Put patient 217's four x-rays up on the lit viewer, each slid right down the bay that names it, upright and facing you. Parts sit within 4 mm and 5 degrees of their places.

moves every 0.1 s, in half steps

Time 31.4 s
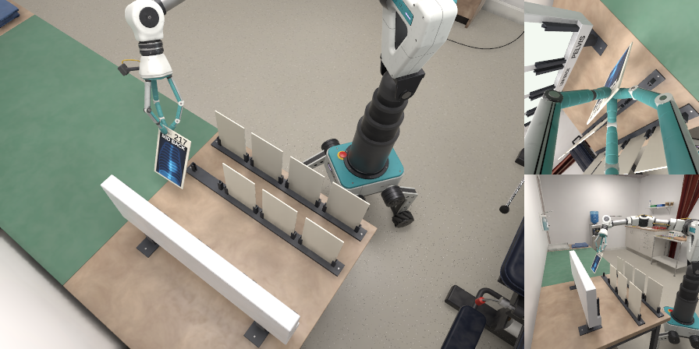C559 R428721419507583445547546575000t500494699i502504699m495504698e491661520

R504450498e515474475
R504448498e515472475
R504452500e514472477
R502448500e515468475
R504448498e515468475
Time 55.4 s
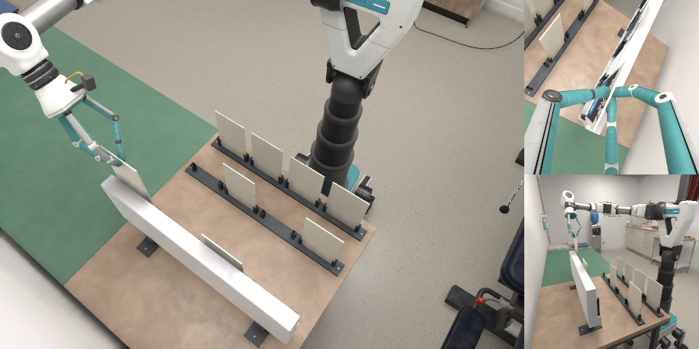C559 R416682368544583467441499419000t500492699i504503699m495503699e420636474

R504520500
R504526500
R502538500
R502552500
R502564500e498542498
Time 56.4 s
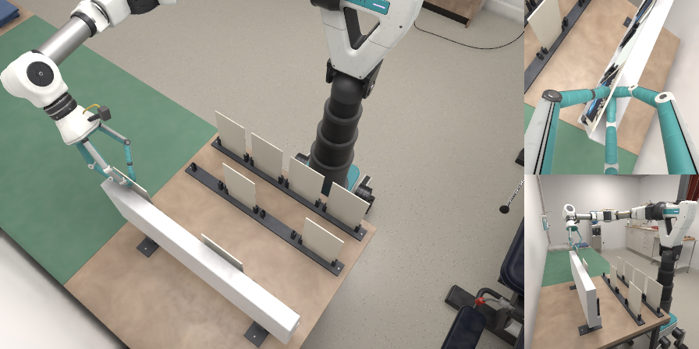C559 R416705368545583467441500419000t500492699i504503699m494503698e420652474

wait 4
Rt500510497i495492497m504493498
R504496500t500503499i498497499m502498499
R504494500t500499500i501500500m499500500
R504490500t500499500i501501500m499501500
R504476500t500499500i502501500m498501500
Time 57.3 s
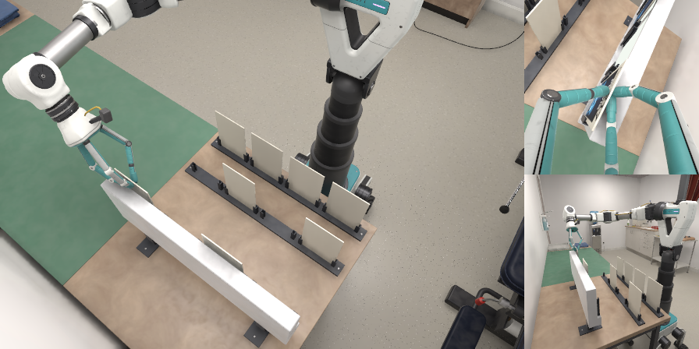C559 R416706368544583467441499420003t500490700i505503699m493503699e420654474

R504456502t500498500i502501500m498501500
R509432511t500495500i507503500m495502500
R520418524t500493500i509505500m493504500
R543432551
R567460577m496503501
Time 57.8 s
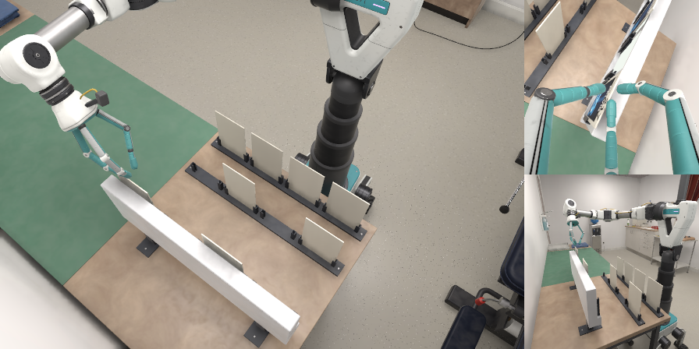C559 R418694371544583467440499420021t500482700i514508699m486508699e420650477

R590490589500500498500
R604510591
R613526580
R620534570498500496500
R622538564
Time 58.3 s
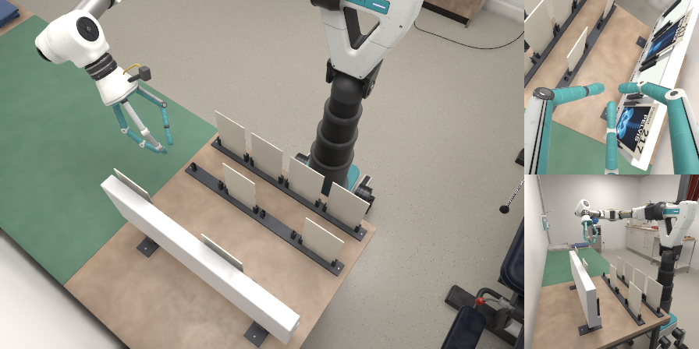C559 R438696387544583466440499420023t500482700i515509699m484509700e421650499

R622538564
R622540564
R622540562498500496500
R624540563
R622540562
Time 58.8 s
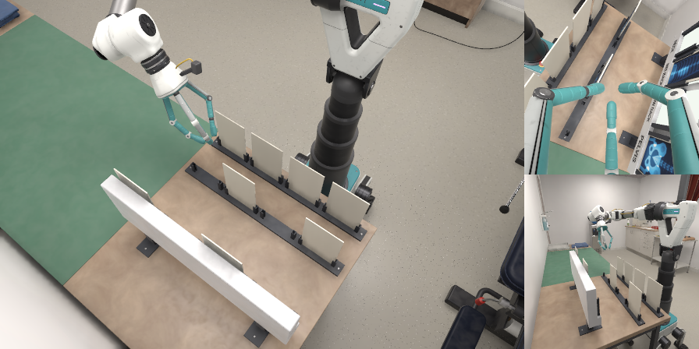C559 R463704400545582465440499420023t500482700i515509699m484509700e425650514

R622540562
R622540562498500496500
R622540562
R619544560
R600558550
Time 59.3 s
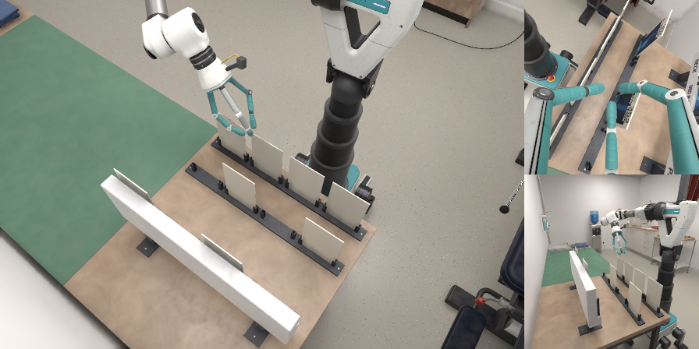C559 R487713412547581464439499420023t500482700i515509699m484509700e428648523

R573572535
R544572520
R523560510
R510540503
hold
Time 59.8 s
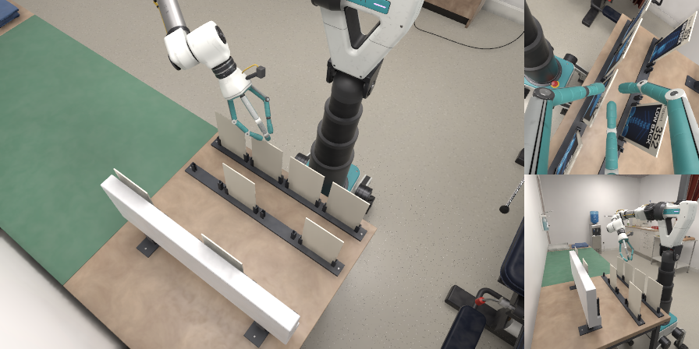C559 R497726417547580464440500420023t500482700i515509699m484509700e428651522

R504506500500500500500
hold
hold
R504510500
R504522500
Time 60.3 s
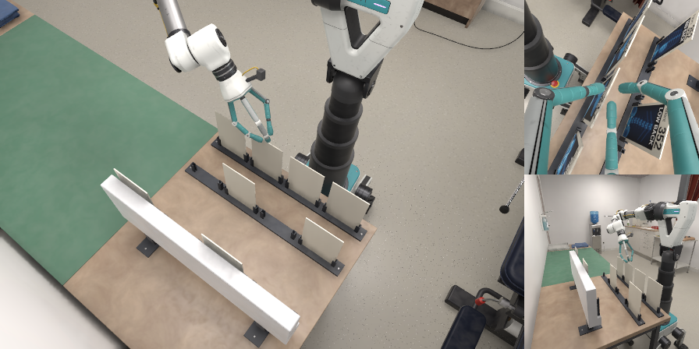C559 R497728417547580464440500420023t500482700i515509699m484509700e428651522

R504532500
R502536500t500503500i498499500m503498500
R502536500t500506500i496497500m505497500
R504532500
R504520500t500506500i496498500m505497500e498494500
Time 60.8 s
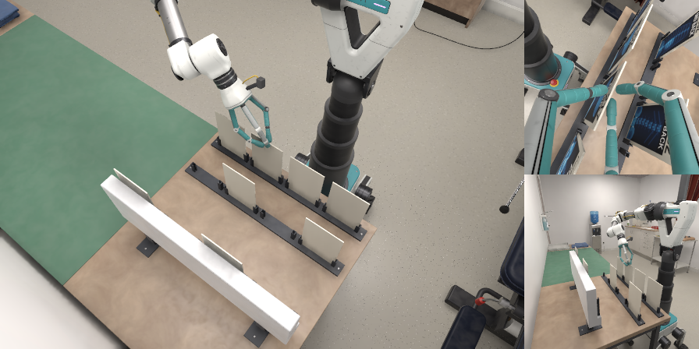C559 R497735417547580464440500420013t500488700i512507699m489506700e428654521

R504510500t500505500i496498500m505497500e500492502
Rt500506500i496498500m505497500
Rt500506500i496498500m505497500
Rt500500499i496497500m500500499
Ri496497500
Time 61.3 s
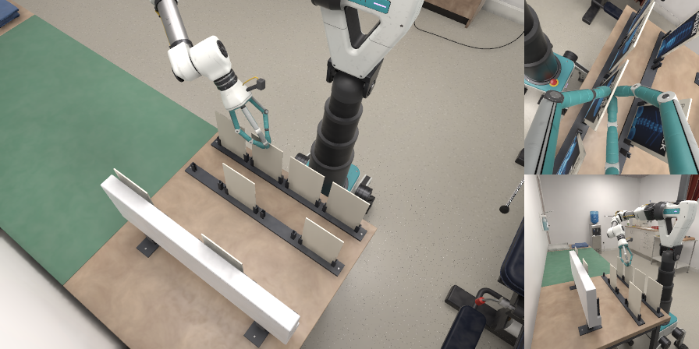C559 R497736417547580464440500420004t500492700i507505700m493505700e427653520

Ri495496499
Rt500505499i497497498m504496499
Rt500510498i493495496m510494497
Rt500513496i488492494m515491494
Ri487491493
Rm512491494
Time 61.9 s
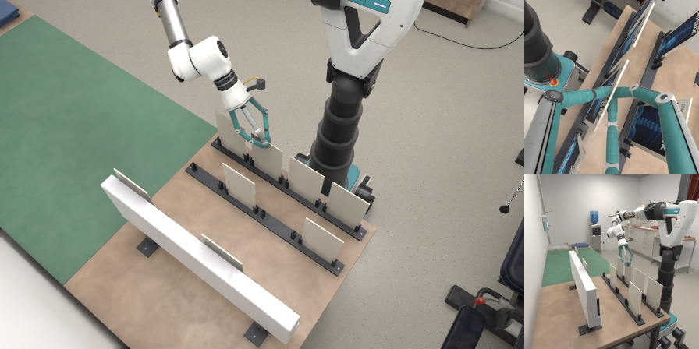C559 R497736417547580464440500420000t500493699i504504699m495504699e427653520

Ri488491494
hold
R504488500
R504470500
R504444500
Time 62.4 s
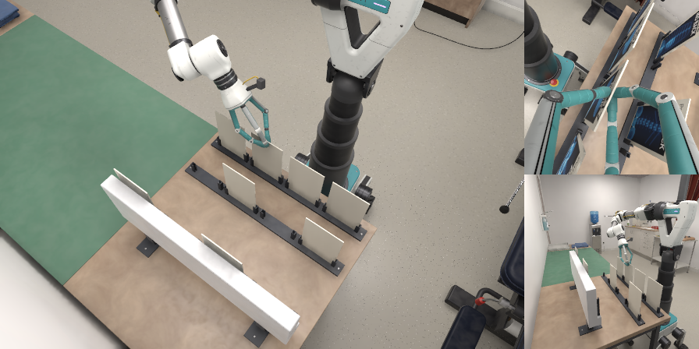C559 R497735417547580464440500420000t500493699i504504699m495504699e427653521

R504418500
R500394496
R495376487
R490364479
R485360472
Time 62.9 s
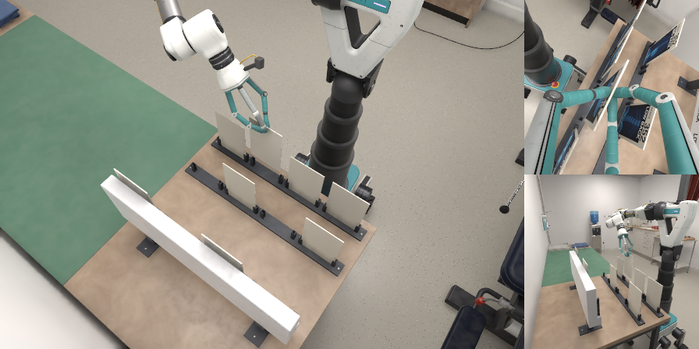C559 R496717416547581464439500420000t500493699i504504699m495504699e428648523

R481360464
R480362458t500512495i489492495
R486370442
R494386421e470494402
R508412396
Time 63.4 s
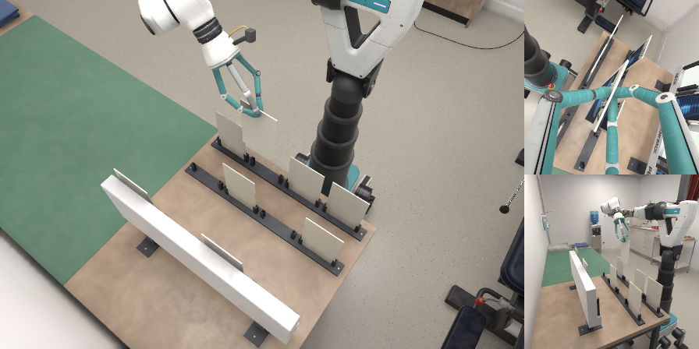C559 R491687405547581464440500420000t500493699i504504699m495504699e423647511

R520444377
R531468366
R536482361
R538490359e503500354
R540492359
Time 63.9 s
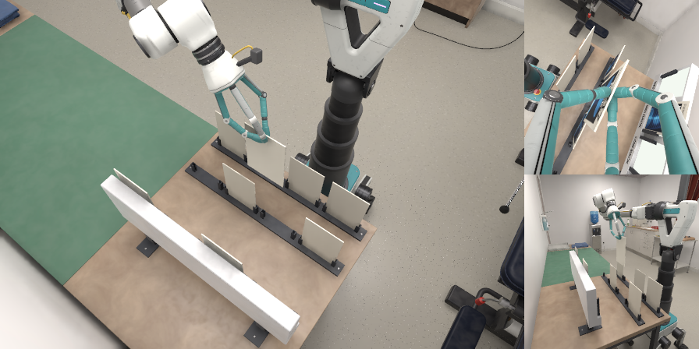C559 R495680382548581465440500420000t500493699i504504699m495504699e420648477

R540494359
R540494359
R540494359
R538492359
R538492361
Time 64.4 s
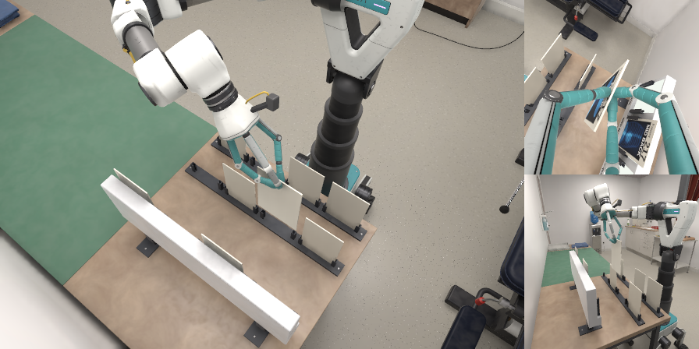C559 R502679349548581465440500420000t500493699i504504699m495504699e426646448

R538492361e555492389
R532494362e561490394
R520496363e564490400
R499498371e561494416
R474502383e555496429
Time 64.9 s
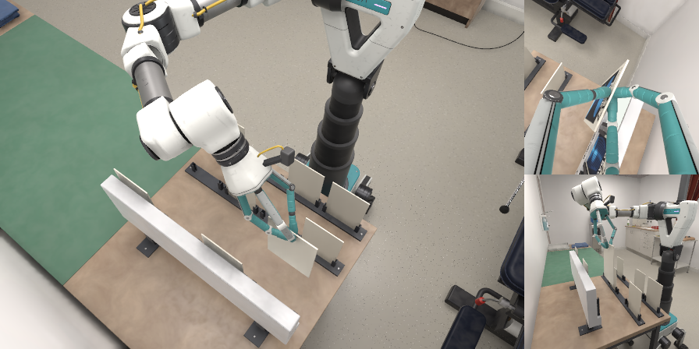C559 R507679321548581465440501420000t500493699i504504699m495504699e439644425

R459502403
R457502427
R468502455
R482500476
hold
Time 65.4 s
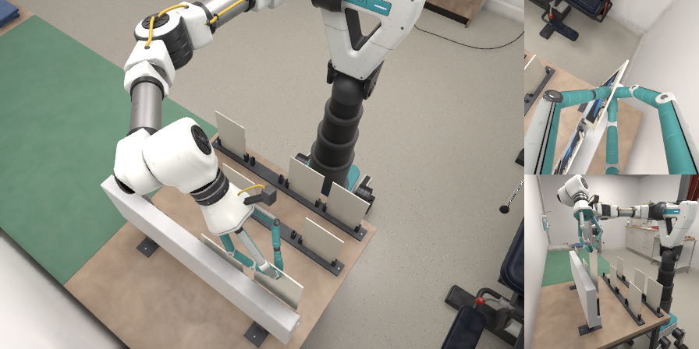C559 R499679306548580464440500420000t500493699i504504699m495504699e446644416

hold
hold
hold
R502506498
R500514498
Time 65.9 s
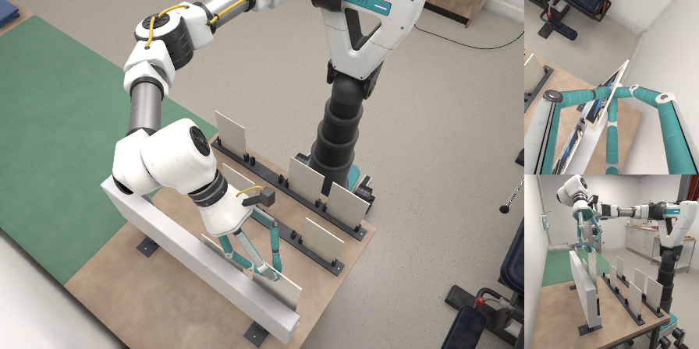C559 R499680306547580464440500420000t500493699i504504699m495504699e446644416

R500520498t501511496i490491495m512492494
R500520498
R502520500
R502520500i488492494
R504522502
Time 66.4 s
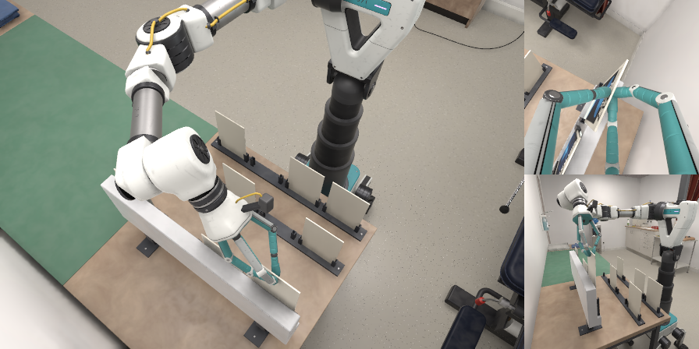C559 R498684305547580464440500420000t500493699i504504699m496504699e446646416

R504526502
R504538502
R504554500
R506570499m512491495
R506578499
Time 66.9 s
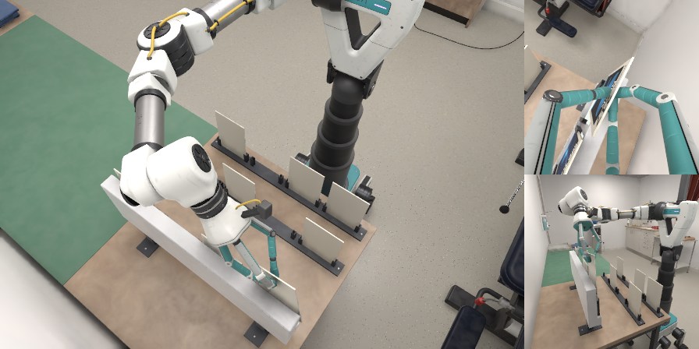C559 R498692306547580464439500420000t500493699i505504699m496504698e445650417

R506576499
R508572499
R508558499
R508544499
R508526499
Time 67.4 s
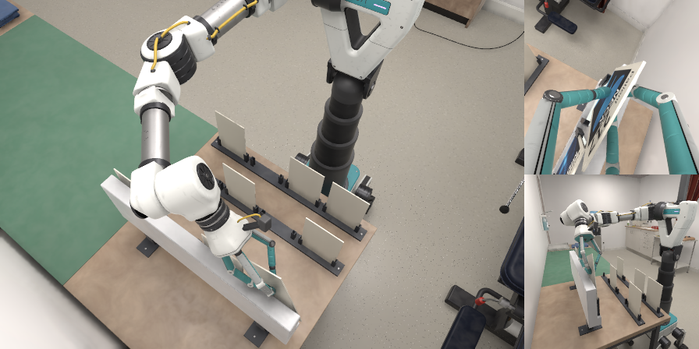C559 R498704305547580464439500420000t500493699i504504699m496504699e445657418

R508516499
hold
hold
hold
hold
R508498499
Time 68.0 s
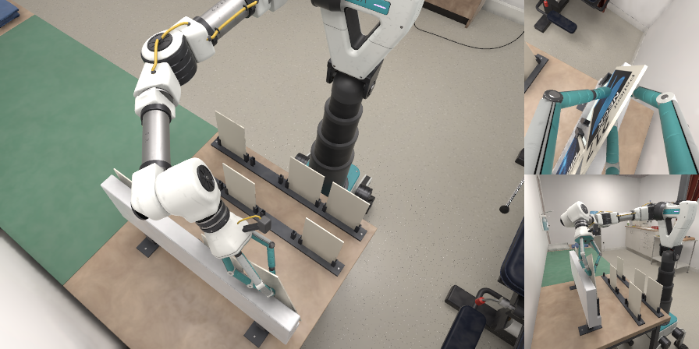C559 R498705305547580463439499420000t500493699i504504699m496504699e445657418

R508490499
R508480499
R508474501
R507470509
R510472519
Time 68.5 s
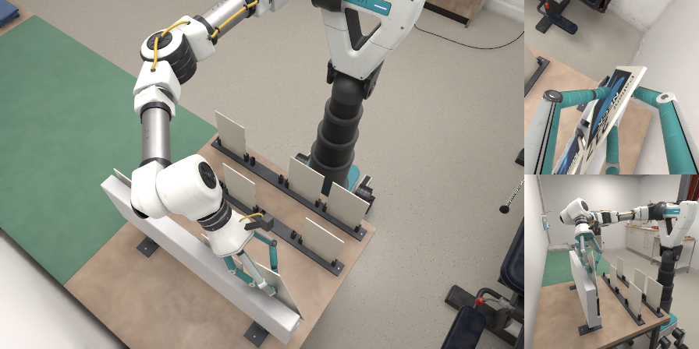C559 R499701306547581464440500420000t500493699i504504699m496504699e445656418

R521476536
R531484553
R534494566
R533506576504500504500
R522526583509498509500
